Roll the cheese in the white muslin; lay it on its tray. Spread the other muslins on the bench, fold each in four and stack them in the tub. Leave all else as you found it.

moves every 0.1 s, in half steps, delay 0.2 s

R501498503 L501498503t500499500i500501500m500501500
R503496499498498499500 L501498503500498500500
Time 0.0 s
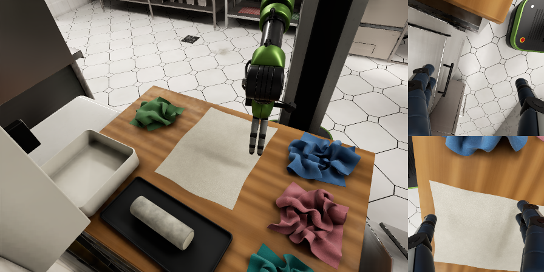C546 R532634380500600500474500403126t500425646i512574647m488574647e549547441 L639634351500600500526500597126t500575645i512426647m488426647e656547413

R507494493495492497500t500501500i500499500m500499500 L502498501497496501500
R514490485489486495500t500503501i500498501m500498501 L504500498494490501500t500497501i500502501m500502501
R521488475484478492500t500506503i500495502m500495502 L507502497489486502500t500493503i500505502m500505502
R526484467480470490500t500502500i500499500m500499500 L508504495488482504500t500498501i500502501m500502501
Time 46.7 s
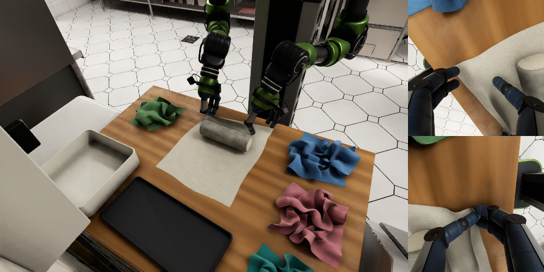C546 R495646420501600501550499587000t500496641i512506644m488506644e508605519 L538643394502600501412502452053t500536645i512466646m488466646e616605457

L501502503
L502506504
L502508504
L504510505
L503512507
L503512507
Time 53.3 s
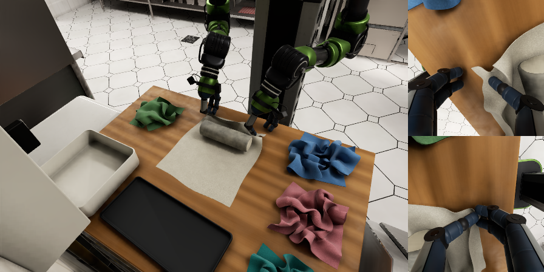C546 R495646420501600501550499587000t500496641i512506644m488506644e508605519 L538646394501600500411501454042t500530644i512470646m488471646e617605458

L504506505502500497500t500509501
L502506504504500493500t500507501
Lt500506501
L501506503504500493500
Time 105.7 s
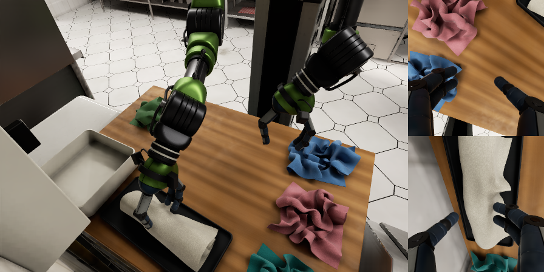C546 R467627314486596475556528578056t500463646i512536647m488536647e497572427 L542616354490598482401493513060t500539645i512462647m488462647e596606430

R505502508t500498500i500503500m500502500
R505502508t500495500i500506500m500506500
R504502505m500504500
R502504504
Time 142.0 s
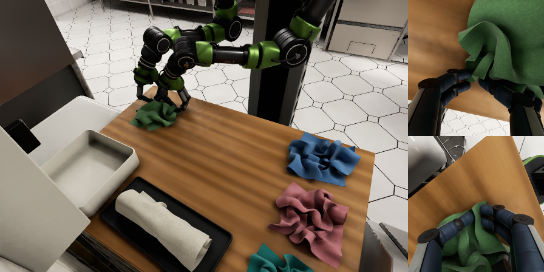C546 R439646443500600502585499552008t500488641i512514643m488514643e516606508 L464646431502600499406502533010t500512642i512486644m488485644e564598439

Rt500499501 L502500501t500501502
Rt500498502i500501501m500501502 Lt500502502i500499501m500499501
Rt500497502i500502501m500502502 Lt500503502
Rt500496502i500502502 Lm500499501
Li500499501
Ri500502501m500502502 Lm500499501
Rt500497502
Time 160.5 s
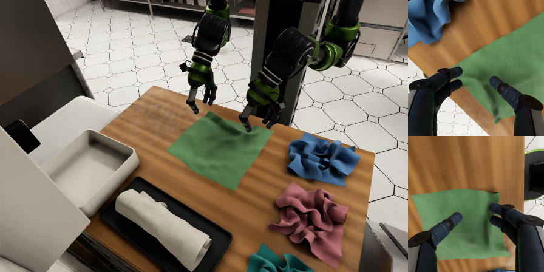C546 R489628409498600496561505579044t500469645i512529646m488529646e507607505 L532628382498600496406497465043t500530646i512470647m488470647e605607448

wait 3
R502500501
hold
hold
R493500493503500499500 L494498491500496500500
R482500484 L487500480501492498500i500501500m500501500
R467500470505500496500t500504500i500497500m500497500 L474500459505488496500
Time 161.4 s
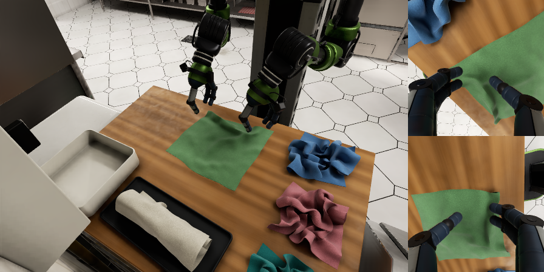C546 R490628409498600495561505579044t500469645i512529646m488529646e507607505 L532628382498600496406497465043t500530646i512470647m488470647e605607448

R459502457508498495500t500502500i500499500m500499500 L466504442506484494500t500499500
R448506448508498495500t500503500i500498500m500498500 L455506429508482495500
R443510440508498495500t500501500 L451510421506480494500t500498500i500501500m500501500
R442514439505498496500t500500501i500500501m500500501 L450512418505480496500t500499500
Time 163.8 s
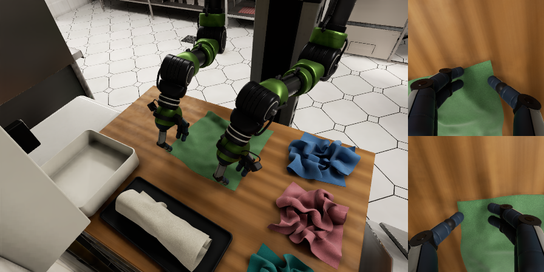C546 R467643382501600502558497581038t500471645i512527647m488527647e500604476 L511643348503600501418503442038t500528646i512473647m488473647e581601421

R502514501 L499514502
R501510503 L501510503
Lt500501500
Lt500502500
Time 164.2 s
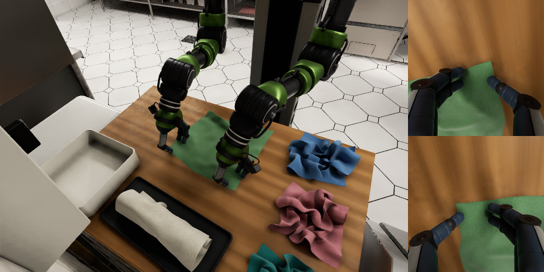C546 R467645382501600502558498581038t500472645i512527647m488527647e500604477 L511645348502600501418503442037t500527646i512473647m488473647e581601421

Rt500500501 L502508501
Lt500502500
Ri500501500
Lt500503501
Rt500499501
hold
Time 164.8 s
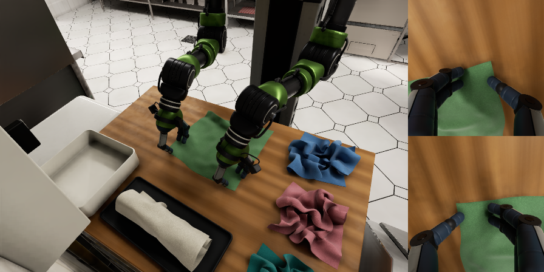C546 R467645382501600501558499581037t500472645i512527647m488527647e500604477 L511646348502600501418502442037t500527645i512473647m488473647e581601421

Lt500502501i500501500m500501500
R502508504t500504499i500496499m500496499 L502508504t500497500i500504499m500504499
Rt500510497i500492498m500492498 Lt500491498i500509498m500509498
R504508505t500517495i500487497m500487497 L504508505t500483495i500514496m500514496
Rt500522492i500483495m500483495 L507506504t500478491i500518494m500518494
R505504508t500518493i500485495m500485495 L507504504t500483494i500514496m500514496
Rt500510496i500489497m500489497 L505500503t500492498i500508499m500508499
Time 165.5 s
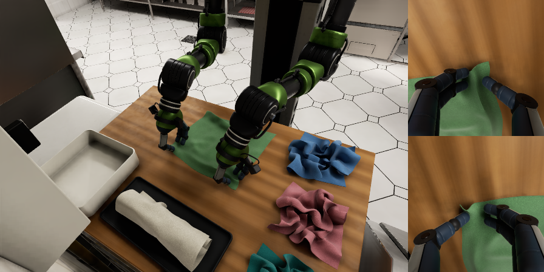C546 R467646382501600502558498581016t500484642i512518644m488518644e500604477 L510646348502600501418502442014t500515642i512483644m488483644e581601421

Rt500501502i500496501m500496501 L504498505t500500502i500502501m500502501
R502498504t500497504i500500502m500500502 L504498505t500502503i500500502m500500502
R502500504t500496504i500502502m500502502 Lt500503503i500499502m500498502
Rt500496504i500502502 Lt500504503i500498502
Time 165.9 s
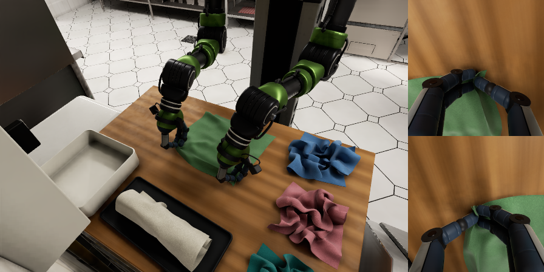C546 R467646382501600502558498581000t500494639i512509643m488508643e500604478 L511647348503600501418503442000t500507640i512491643m488492643e581601422

Rt500496503i500503502m500503502 Lm500497502
R501502503t500496502 Lt500504502i500498501m500497502
Rt500496502 Lt500504502i500498501m500497502
Rt500496502i500503502 Lt500504502i500498501
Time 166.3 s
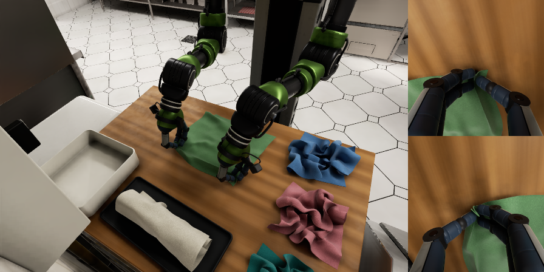C546 R467646383501600502558498581001t500492643i512510644m488509644e500604478 L511646349503600501418503442002t500509642i512490645m488491644e582601422

Rm500503502 Lt500504502i500498501
Rt500496502 Lm500497501
Lt500504502
Ri500503501m500503501 Li500498501m500496501
Rt500494501i500505501m500505501 L502504501t500506502i500496501m500495501
Rt500493501i500506501m500507501 Lt500507502i500495501m500494501
Rt500493501i500506501 Lt500508502
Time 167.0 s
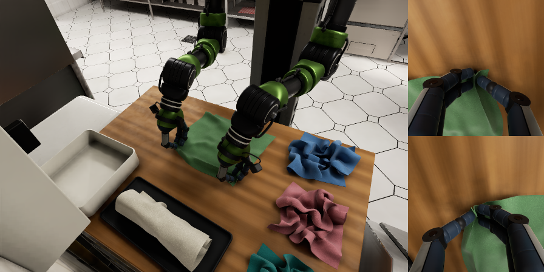C546 R467646383501600502558498581004t500489644i512511645m488510645e500604478 L511646349502600501418503442005t500511643i512488646m488488645e582601422

Rt500493502i500506502m500506502 Lt500508502i500496500m500495501
Rt500497502i500503502m500503502 Lt500505502i500499500m500499501
Rt500501500i500500501m500499500 Lt500500501i500503499m500501500
Rt500505499i500496499m500496499 Lt500496499i500506498m500504499
Rt500507497i500494498m500494498 Lt500492497i500509497m500507498
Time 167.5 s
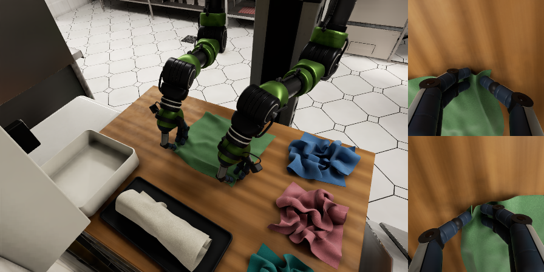C546 R467646383501600502558498581014t500484645i512515646m488515646e500604478 L512646349502600501418503442014t500515644i512483646m488484646e582601422

Rt500506498
Rt500507497i500494498m500494498 Lt500492497i500507498m500507498
Rt500507498i500495499m500494499 Lt500493497i500506498m500506498
R501502503t500510495i500492497m500492497 Lt500491497i500508498m500506498
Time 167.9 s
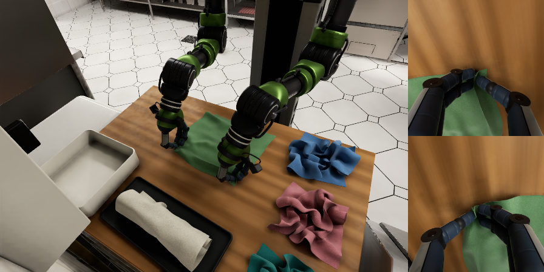C546 R467646383501600502558497581004t500490643i512510644m488510644e500604478 L511646349502600501418503442001t500508642i512491644m488490644e582602422

Rt500509496i500492497m500492497 L502500501t500490496i500508497m500507498
Rt500511495i500490497m500491497 Lt500486493i500512495m500511496
R501500503t500512494i500489496m500491496 Lt500485492i500514494m500512495
Rt500516491i500486494m500488494 Lt500483490i500515493m500514494
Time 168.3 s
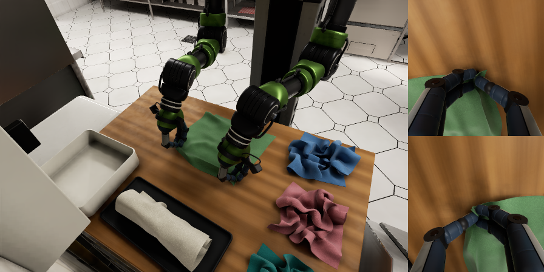C546 R467646383501600502558497581000t500495641i512508643m488505643e500604478 L512646349503600501418503442000t500506642i512492644m488492644e582602422

Rt500517491i500485493m500487494 Lt500482490i500515493
Li500515493
hold
Rt500517490i500484493
Lm500514494
Li500515493
hold
Rm500487493
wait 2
R500496500 L502494501
R500488500 L500488500
R497476493 L498476496m500514493
R493466488 L495466490t500482490i500515493
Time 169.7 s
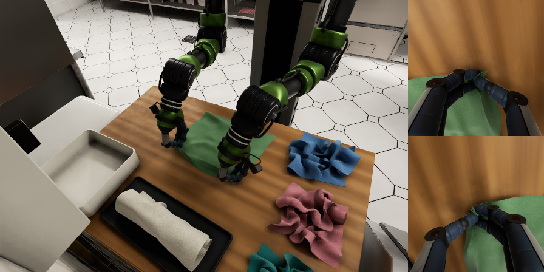C546 R467646383501600502558497581000t500495641i512507644m488504644e500604478 L512646349503600502418503442000t500506642i512494644m488493644e582602422

R486464477 L492462483
R483466468497498501500 L489466476499498502500
R479472458496496502500 L488472471498498503500m500515493
R478478453496494502500 L487478468497500505500
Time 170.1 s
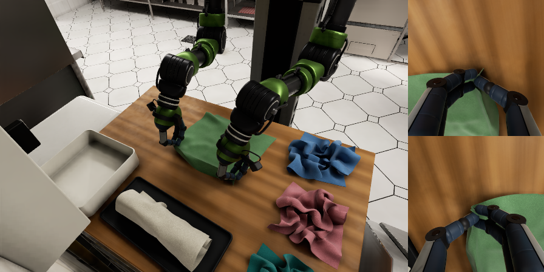C546 R466642381501600502558497581000t500496641i512507644m488502643e500604476 L511642347502600501418503442000t500506642i512494644m488493644e581601421

R477484450493494503500 L488484466495500504500
R477488450493494503500 L488488464494500506500
R477490450492494505500 L489492465494500506500
R478492453492494505500 L490494467494500506500
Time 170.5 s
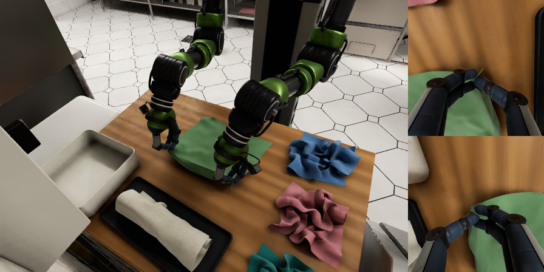C546 R462638373500600500556500583000t500496641i512507644m488502643e497601469 L509638341501600500419500442000t500506642i512494644m488493644e578599417

R483496460493494503500 L491494473495500504500
R486498470495494504500 L492496478495500504500
R493498481496496502500 L496498488
R495498492
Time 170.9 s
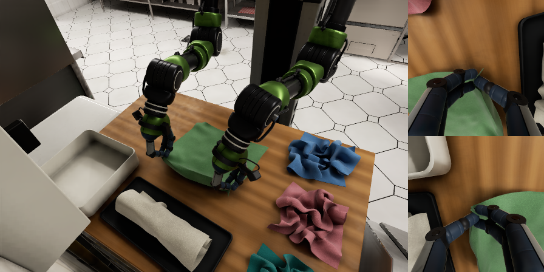C546 R459637365499600496553504585000t500496641i512507644m488502643e495599464 L507638336498600497419496442000t500506642i512494644m488493644e577598414

hold
hold
hold
R504490505 L504490505
R506482509 L506482509497500501500
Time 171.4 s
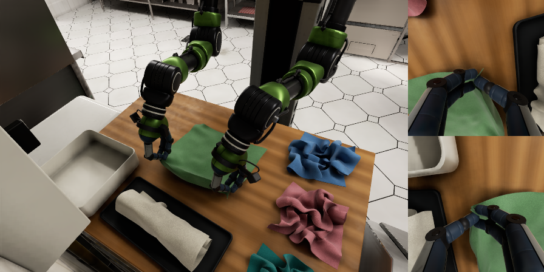C546 R458637363498600495552505585000t500496641i512507644m488502643e495598462 L506637335497600496419495442000t500506642i512494644m488493644e576597414

R514468516497500501500 L513468518
R518458524496500502500 L519458526496502502500
R527454536492500505500 L527454536493504503500
R532456547491500506500 L531454544491504503500
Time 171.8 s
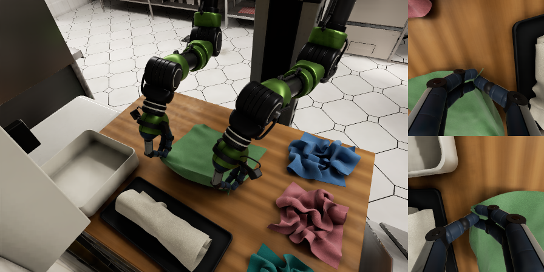C546 R459635365498600495552506585000t500496641i512507644m488502643e495599463 L507635336497600495419494442000t500506642i512494644m488493644e577598414

R539462554488500507500 L536462554490504505500
R540470559488500507500 L539470558486504507500
R541480562486500507500 L541480562485504509500
R543488563485500509500 L543486563483504508500
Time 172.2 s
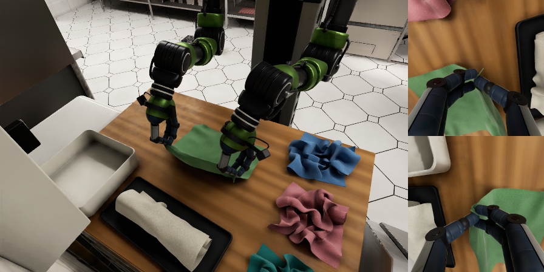C546 R464628371494599489551512585000t500497641i512507644m488502643e498602470 L512628343494599490418489444000t500506642i512494644m488493644e582601420

R545498562484500511500 L544496564483504508500
R544506561481500511500 L544506564482504510500
R544516561481500511500 L543518563482504510500
R542524560481500511500 L542526560481504511500
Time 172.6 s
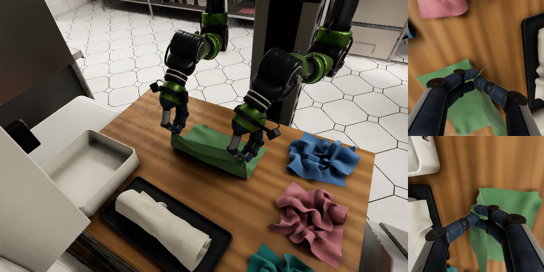C546 R470626381489598481551522583000t500497641i512507644m488502643e503605483 L518626352489598481417481447000t500506642i512494644m488493644e591605432

R540532559481500511500 L539532558479504510500
R539536558481500511500 L538536555479504510500
R538542555481500511500t500516491 L536540554479502510500
R536546552481500511500 L535546553479502510500
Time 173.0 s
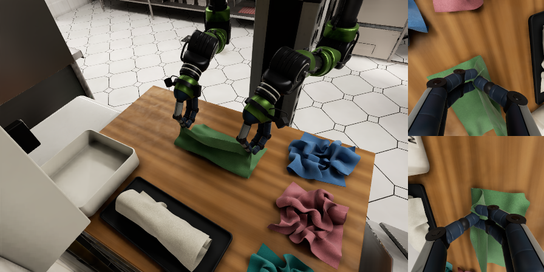C546 R476630390484594471549534580000t500497641i512507644m488502643e507607500 L524630361483594471417471452000t500505642i512494644m488493644e603607445

R530550546482500510500 L531548548482502510500
R526550541483500508500 L526548541483502508500
R519544529486498507500 L518544531487502509500
R515536521 L512536522490500505500
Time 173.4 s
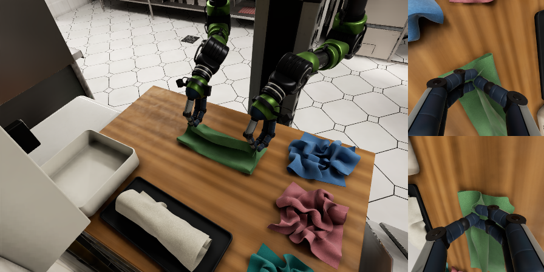C546 R481637397478590461547544576000t500497641i512507644m488502643e508606516 L529637369478590461419461456000t500505642i512494644m488493644e615606458

R509522513 L509524513
R505512508497500501500 L506512506496500502500
hold
hold
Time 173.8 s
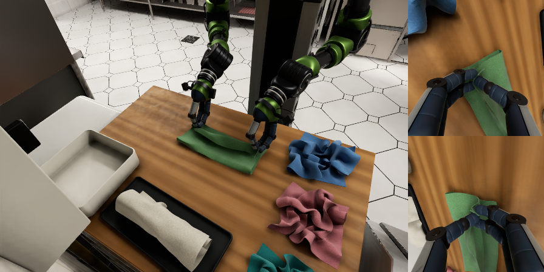C546 R484642400476587457545549574000t500497641i512507644m488502643e507604523 L531643372476587457420457459000t500505642i512494644m488493644e621604463

hold
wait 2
R495492492503500499500 L497492493503500499500
R491484485504500498500 L493484486504500498500
R483472470508500495500 L487472472508500495500
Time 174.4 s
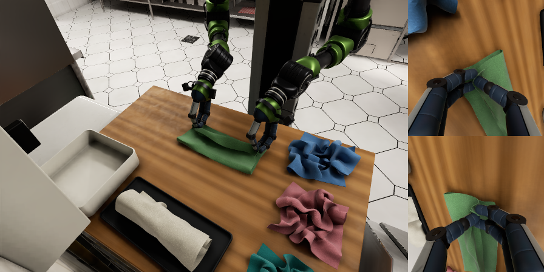C546 R484643400476587456545550574000t500497641i512507644m488502643e507604524 L531643372475586456420456459000t500505642i512494644m488493644e621603463

R477462459512500493500 L483462460512500493500
R471454448515500491500 L475452451515500491500
R467448441518500490500 L472446444519500489500
R465444440522500488500 L468442442522500488500
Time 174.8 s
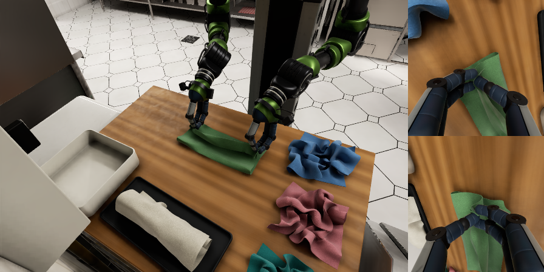C546 R482640397478588459546547575000t500497641i512507644m488502643e508605519 L530640369477588459419459458000t500505642i512494644m488493644e617605460

R465442440525500487500 L467442441523500486500
R463448439526500486500 L464448437524500485500
R463458436525500487500 L461458435524500485500
R461472432520500487500 L462472433522500488500
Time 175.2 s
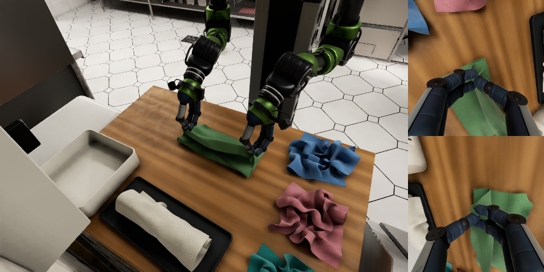C546 R476632388483594469549535580000t500497641i512507644m488502643e507607502 L525632360482593469417469454000t500505642i512494644m488493644e605607448

R461482435516500489500 L464484434518500490500
R468490446512500493500 L469492445514500493500
R477494462508500495500 L477494459
R491498485503500499500 L491496485501500498500
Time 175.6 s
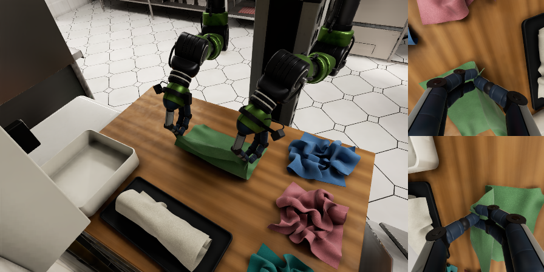C546 R471627377490598481551522583000t500497641i512507644m488502643e503605482 L519627349489598481415481451000t500505641i512494644m488493644e592605432

R504500505496500502500 L503500507496500502500
R516504527491500506500 L517504530490500505500
R525510542486500507500 L524510544486500507500
R531518555484500511500 L532516554482500510500
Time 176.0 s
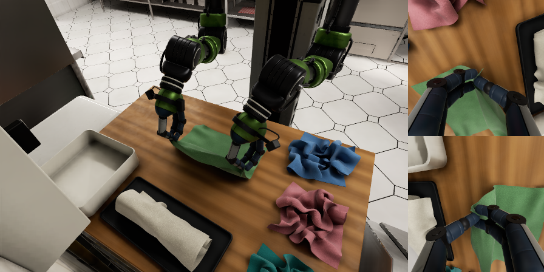C546 R468627373491598484551518584000t500497641i512507644m488502643e501604476 L517627345491598484415484450000t500505641i512494644m488493644e588604426

R533524559481500511500 L534522558481500511500
R535528560480500513500 L535528560480500513500
R534532558478500512500 L533534559480500513500
R533540557478500512500 L533540557478500512500
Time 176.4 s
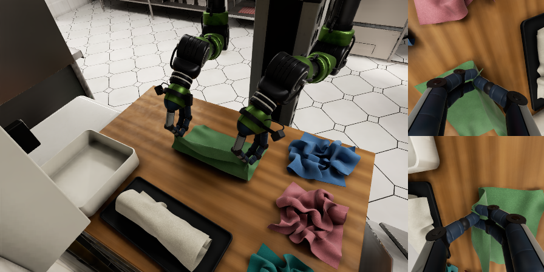C546 R472629380487596476550527582000t500497641i512507644m488502643e504606488 L520629352486596476416476452000t500505641i512494644m488493644e596606437

R530544553479500510500 L530544553479500510500
R526548548481500511500 L527548546481500511500
R525548540482500510500 L523548541482500510500
R518544531486500507500 L518544531485500509500i500515492
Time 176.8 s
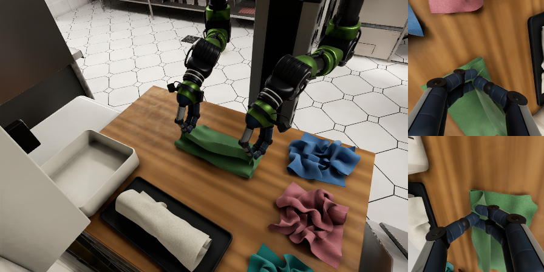C546 R477635388480592465548540578000t500497641i512507644m488502643e507607505 L525635360480592465418465455000t500505641i512494644m488493644e607607451

R513536520490500505500 L512536522488500507500
R507522512
hold
R502506504499500502500
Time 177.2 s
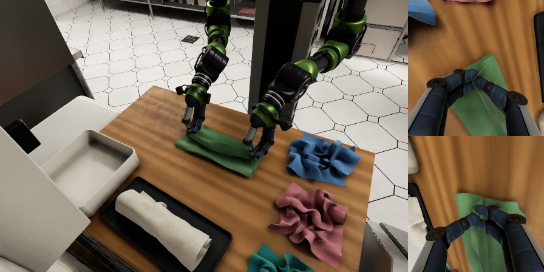C546 R480641393476587458546548574000t500497641i512507644m488502643e508606516 L528641365476587457419458459000t500505641i512494644m488493644e615605459

hold
R501500503 L503500502
hold
hold
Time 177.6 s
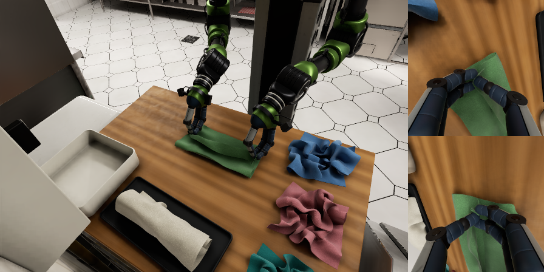C546 R480643394476587456546550574000t500497641i512507644m488502643e508605517 L528643366475587456420457459000t500505641i512494644m488493644e616605459

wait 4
Rt500514492i500485493m500491495 L499498502t500487494i500511495m500511495
Rt500505498i500492497m500498499 Lt500492497i500507497m500507497
Rt500493503i500503501m500508503 Lt500494498i500506498m500506498
Rt500488504i500507502m500511504 Lt500500501i500501499m500501499
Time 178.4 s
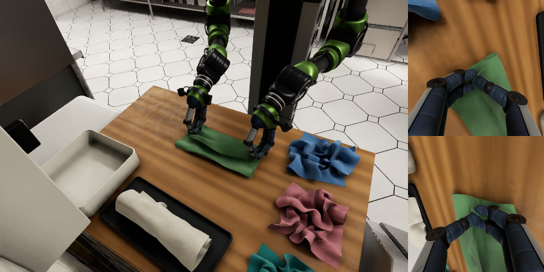C546 R480643394475587456546550574000t500497641i512507644m488502643e508605517 L528643366475587456420457459000t500505642i512494645m488493644e616605460

Rt500487505i500507502m500512504 L502498501t500507503i500495501m500496501
Rt500492503m500507502 Lt500509503i500493501m500495501
Rt500498500i500502500m500502500 Lt500509503m500495502
Rt500501500 Lt500505501
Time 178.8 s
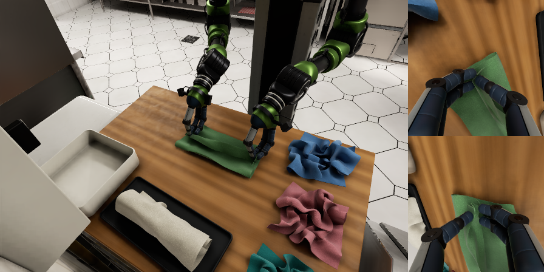C546 R480643394475587456546550574011t500485646i512513646m488513647e508605517 L528643366475587456420457459001t500509644i512491645m488490645e616605459

R502496501t500498500i500502500m500502500 Lt500504500i500496500m500496500
R502496504t500498500 L501498503m500497500
R503496507504500498500t500496500i500504500m500505500 L503496507504500498500t500504500i500495501m500495500
R507496512508500495500t500497500 L507496512508500495500
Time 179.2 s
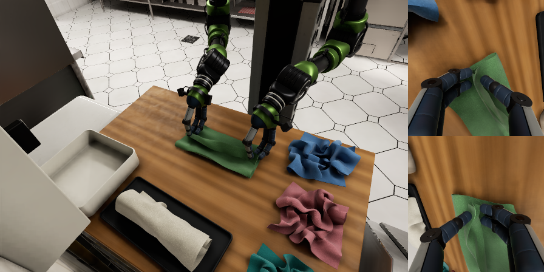C546 R480643394475587456546550574014t500484646i512515646m488515647e508605517 L528643366475587456420457459014t500516645i512485646m488486646e616605460

R510496518515500491500t500495500i500505500m500505500 L511494519515500491500t500505500i500495500m500495500
R514496526522500488500 L514496526522500488500
R517496532527500484500t500495500i500505500m500505500 L518496531529500485500t500505500i500495500m500495500
R521496537532500480500i500504500 L521496537534500481500
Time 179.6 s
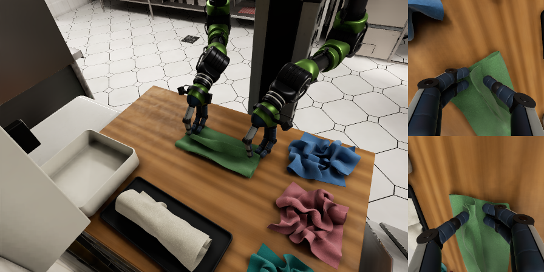C546 R481643395478589461547545576023t500479646i512519646m488520647e508605517 L529643368478589461419461457024t500521646i512480647m488481647e616605459

R526492541535498479500t500496500i500505500m500504500 L523492541535500479500t500504500i500496500m500495500
R529486544535498479500m500503500 L526486548535500479500m500497500
R521474545532500480500t500497500i500504500m500504500 L528476542531504482500t500503500i500497500m500496500
R507460538528504482500i500502500 L526460526526512481500
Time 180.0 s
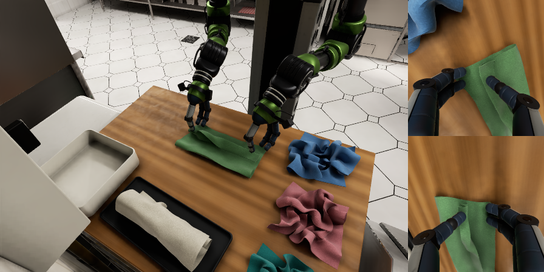C546 R484642401487596476551527582033t500474646i512525647m488524647e508606515 L533642374486596477416476452033t500526646i512476647m488475647e614606457

R490450527520510487500t500498500i500502500 L523450508520520484500t500502500i500498500
R477448521515514491500 L522448495513528487500
R475456517509514494500 L521454490507528493500
R474464514505514496500 L518464490505526496500i500499500
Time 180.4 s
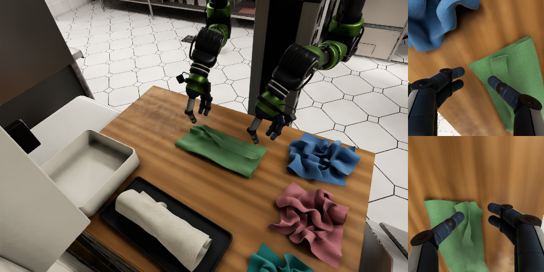C546 R485636407495599490554511583039t500472646i512527647m488528647e508606510 L537637378495599491411491455038t500528646i512473647m488472647e611606454

R482476513 L513476494502518497500
L508486498501512498500
hold
hold
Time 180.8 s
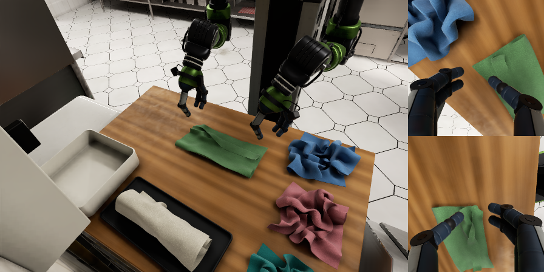C546 R481631409497600493560507580039t500471646i512528647m488528647e508607507 L539631377496600494406494467039t500529646i512472647m488472647e607607451

hold
hold
R498498492 L493498493500494500500
R493498481503498499500i500499500 L485498483503490499500i500501500
R486500463504494498500 L471500467504482498500
